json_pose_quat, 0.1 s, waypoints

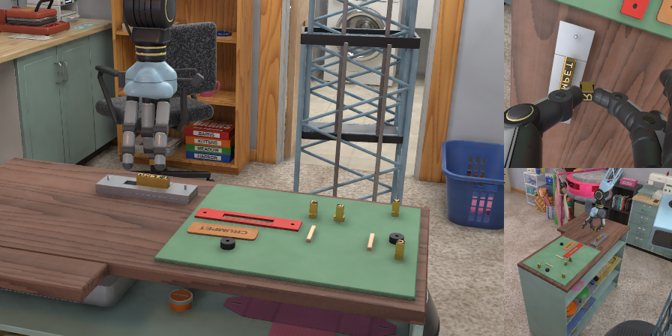R 584 -447 919, 6 1 -100, 100 5 6, 8, tips 0 -18 175, 30 95 177, 0 14 177, -30 96 176. Camera 1851 -148 1359, -93 -7 -35, -9 100 3
{"arm": {"position": [0.584, -0.447, 0.919], "rotation": [0.020, 0.689, 0.724, 0.024], "gripper": 0.008, "thumb": [0.000, -0.018, 0.175], "index": [0.030, 0.095, 0.177], "middle": [0.000, 0.014, 0.177], "ring": [-0.030, 0.096, 0.176]}}

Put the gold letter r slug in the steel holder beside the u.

{"arm": {"position": [0.554, -0.487, 0.908], "rotation": [0.022, 0.734, 0.679, 0.020], "gripper": 0.000, "thumb": [0.000, -0.008, 0.172], "middle": [0.000, -0.003, 0.170]}}
